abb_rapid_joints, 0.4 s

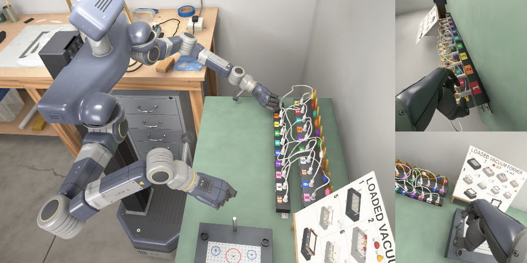R joints 91 87 -69 110 88 -72 34, 442 -351 258, 5 26 -97, 98 -17 0, 17, tips 17 25 107, 17 69 108, 6 44 75, -10 40 66, -22 39 60. L joints 62 64 -105 78 -23 5 18, 646 250 55, 87 17 -46, -22 97 -7, 17, tips 16 -24 107, 17 -70 108, 6 -43 69, -10 -41 61, -21 -40 55. Torso joints 552. Base. Camera 536 -780 1032, -19 64 -74, 98 16 -11
T_ROB_R: MoveAbsJ [90.8,86.9,-68.8,109.6,87.7,-71.8,33.9], vmax, fine, tool0;
T_ROB_R: g_MoveTo 16.8;
T_ROB_R: Set_thumb [16.6,24.6,106.8];
T_ROB_R: Set_index [17.0,69.2,108.1];
T_ROB_R: Set_middle [6.3,43.6,74.6];
T_ROB_R: Set_ring [-9.9,40.0,65.7];
T_ROB_R: Set_little [-21.5,39.2,59.9];
T_ROB_L: MoveAbsJ [62.2,64.0,-105.4,78.1,-23.0,4.8,18.2], vmax, fine, tool0;
T_ROB_L: g_MoveTo 17.5;
T_ROB_L: Set_thumb [16.5,-23.8,106.9];
T_ROB_L: Set_index [17.0,-69.6,107.6];
T_ROB_L: Set_middle [6.1,-43.0,69.4];
T_ROB_L: Set_ring [-9.8,-41.1,61.1];
T_ROB_L: Set_little [-21.2,-39.8,55.5];
Set_torso [552.5];
Set_base [0.0,0.0,0.0];

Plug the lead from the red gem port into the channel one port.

T_ROB_R: MoveAbsJ [90.8,86.8,-68.9,109.6,87.6,-71.8,33.9], vmax, fine, tool0;
T_ROB_R: g_MoveTo 17.0;
T_ROB_R: Set_thumb [16.8,25.2,107.0];
T_ROB_R: Set_index [16.4,69.2,108.0];
T_ROB_R: Set_middle [6.8,43.2,74.1];
T_ROB_R: Set_ring [-10.0,40.0,65.1];
T_ROB_R: Set_little [-21.3,39.2,60.1];
T_ROB_L: MoveAbsJ [69.2,70.7,-111.2,94.3,-19.8,-5.5,21.3], vmax, fine, tool0;
T_ROB_L: g_MoveTo 17.0;
T_ROB_L: Set_thumb [16.6,-24.7,106.6];
T_ROB_L: Set_index [16.7,-69.3,107.2];
T_ROB_L: Set_middle [6.1,-43.9,74.1];
T_ROB_L: Set_ring [-9.8,-40.9,64.4];
T_ROB_L: Set_little [-21.4,-39.8,58.0];
